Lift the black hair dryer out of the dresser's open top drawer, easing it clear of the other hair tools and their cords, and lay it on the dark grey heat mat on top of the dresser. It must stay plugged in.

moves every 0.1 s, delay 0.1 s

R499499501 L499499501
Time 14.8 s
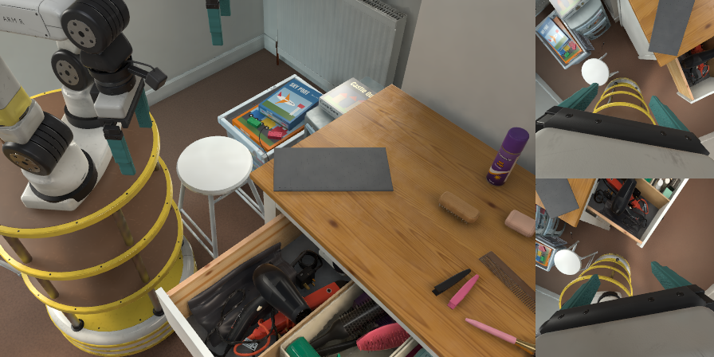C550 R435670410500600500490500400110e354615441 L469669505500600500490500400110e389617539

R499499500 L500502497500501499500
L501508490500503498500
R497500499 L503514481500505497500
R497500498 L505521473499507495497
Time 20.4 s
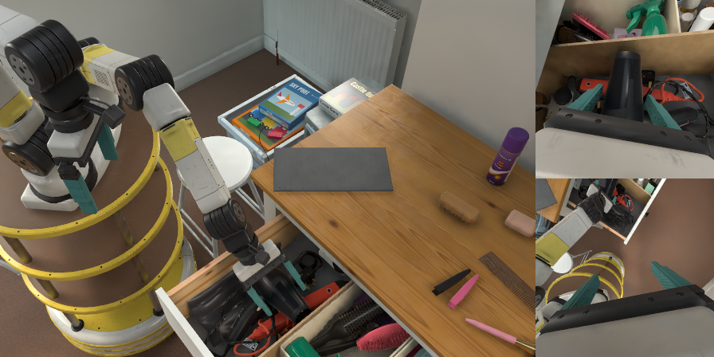C550 R423669388500600500490500400110e353615441 L505780386549581468419530450085e427676466

L499499501500500500460
L499499502499500500490
L499499502499500500490
L499498501500500500490
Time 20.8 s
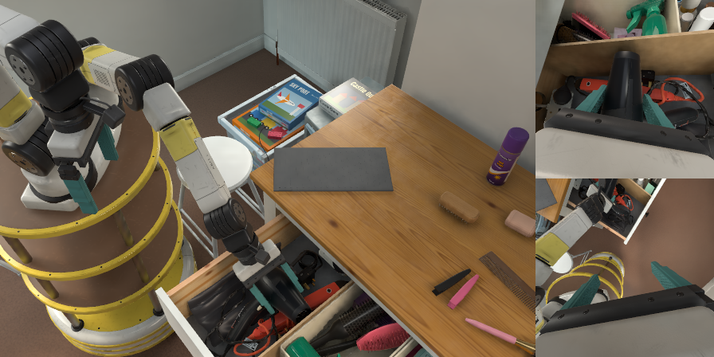C550 R423669388500600500490500400110e353615441 L505780386549581468419529450075e427675467

hold
hold
hold
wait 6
L498490502
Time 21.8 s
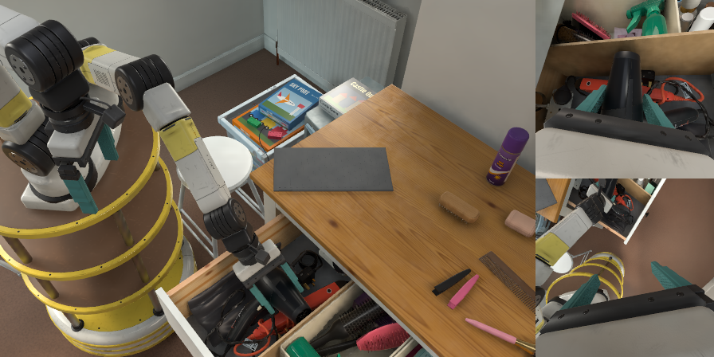C550 R423669388500600500490500400110e353615441 L505780386549581468419529450075e427676467

L497482503
L497476503501500500500
L497474503
L499466504503499500500
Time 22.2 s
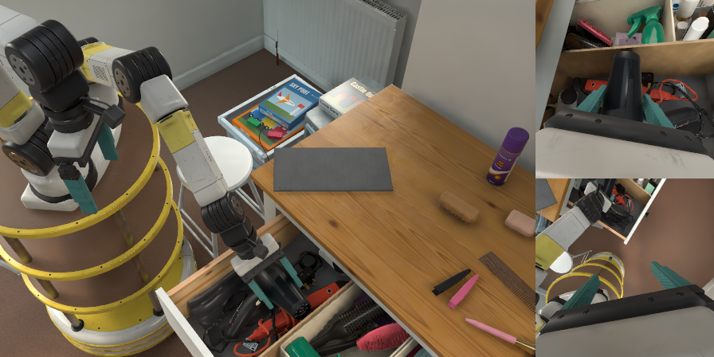C550 R423669388500600500490500400110e353615441 L504771386549581469419530450075e426670469

L499461504505499499500
L499456503506499499500
L500454503506499499500
L500453504506499500500
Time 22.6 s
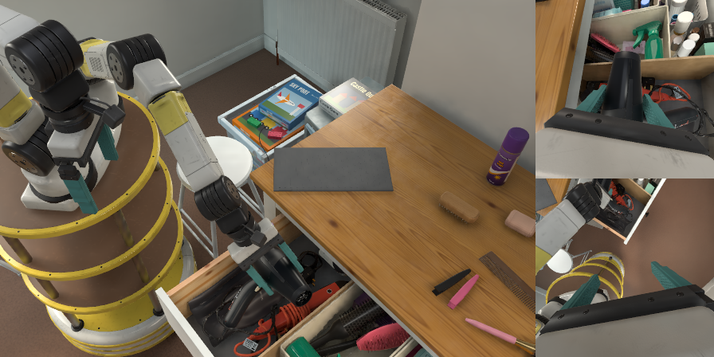C550 R423669388500600500490500400110e353615441 L505753388551583477420536452075e424663471

L500454504506499500500
L500455504507499499500
L499458503506499499500
L499467502504499499500
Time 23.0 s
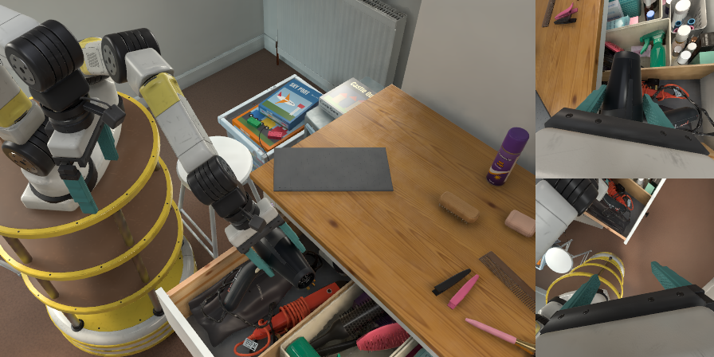C550 R423669388500600500490500400110e353615441 L505735389552584486421542455075e422661471

L499477502503499499500
L499488502
hold
hold
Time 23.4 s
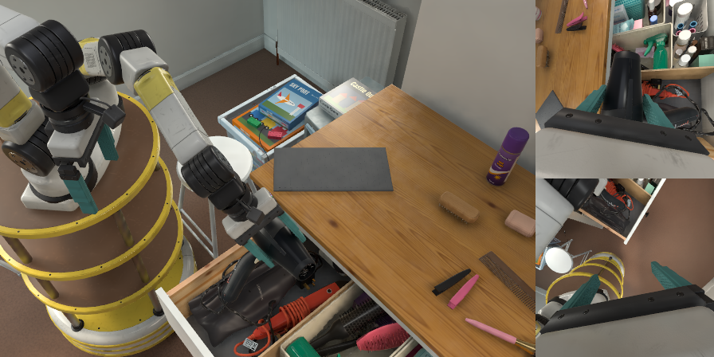C550 R423669388500600500490500400110e353615441 L505729389553584489422544456075e421661470

L498497501
L499496503500500501500
L502496509
L507495517
L512493527500501501500
